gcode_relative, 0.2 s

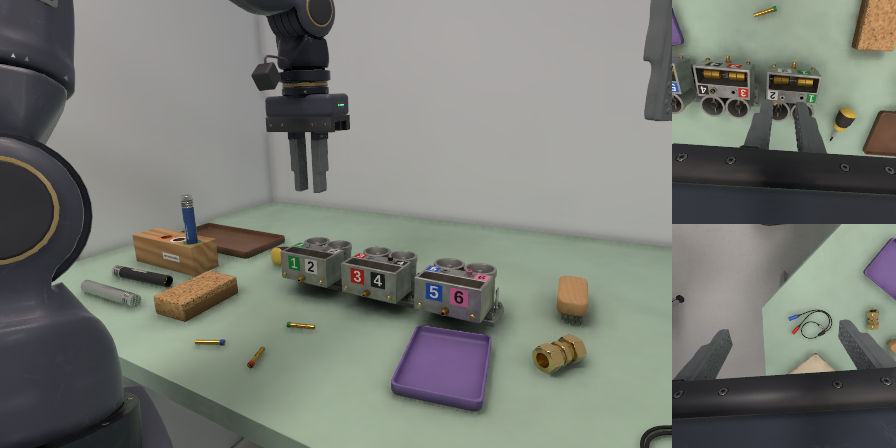R 439 -45 288, 0 0 -100, 0 100 0, 110. L 347 459 177, 0 0 -100, -65 76 0, 22. Camera 212 -166 294, 25 93 -27, 96 -27 -4

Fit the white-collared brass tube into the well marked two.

T2 G91 G1 X-0.7 Y-0.7 Z2.0
